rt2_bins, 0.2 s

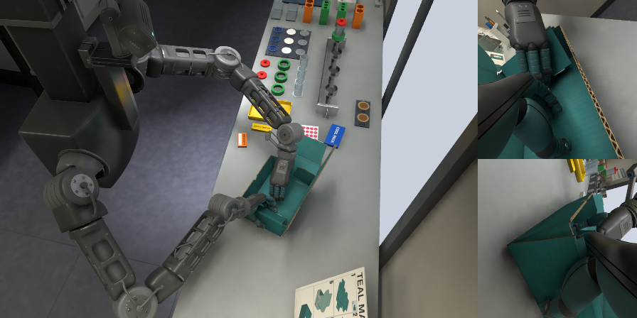R 520 -79 36, 56 -19 -81, 25 97 -5, 53, tips 16 15 125, 22 82 126, 3 83 127, -13 75 122. L 552 47 22, 8 -3 -100, 23 97 -1, 42, tips 15 -19 124, 22 -78 126, 4 -74 125, -12 -75 121. Base. Camera 530 -656 1178, -10 58 -81, 99 13 -2

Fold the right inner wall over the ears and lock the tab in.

0 128 128 128 128 128 128 152 127 128 128 128 128 128 128 128 128 128 128 128 128 128 126 129 129 128 142 128 128 128 128 129 127 128 128 128 128 128 128 128 128 128
